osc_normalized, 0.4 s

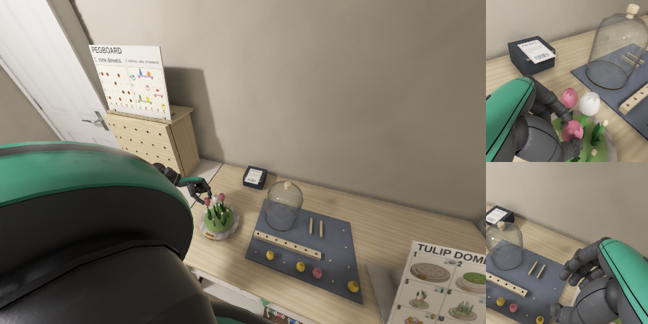R 420 -161 480, -18 38 -91, 91 42 -1, 30, tips 15 24 125, 21 69 126, 4 70 125, -12 70 122, -28 72 109. L 290 474 165, 0 -68 -74, -100 0 0, 11, tips 15 -28 124, 15 -64 125, 7 -45 63, -10 -42 56, -22 -42 51. Base. Head 42 38. Camera 66 58 716, 58 53 -62, 67 -74 0

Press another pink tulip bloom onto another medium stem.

[0.000, 0.000, 0.000, 0.000, 0.000, 0.000, 0.38, 0.000, 0.000, 0.000, 0.000, 0.000, 0.000, 0.000, 0.000, 0.000, 0.000, 0.000, 0.000, 0.000, 0.000, 0.000, -0.029, -0.023, -0.030, 0.000, 0.000, 0.000, 1.00, 0.000, 0.000, 0.000, 0.000, 0.000, 0.000, 0.000, 0.000, 0.000, 0.000, 0.000, 0.000, 0.000, 0.000, 0.000, 0.000, 0.000, 0.000, 0.000, 0.000]
